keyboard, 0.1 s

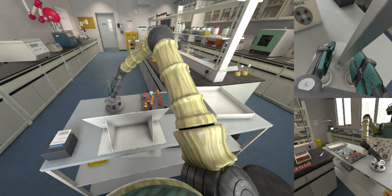R -300 465 685, -41 72 -56, -80 0 60, 44. Base. Head -37 36. Camera 607, 0 59 81, 100 0 0

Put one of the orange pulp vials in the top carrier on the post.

> d9 r4 w11 i1
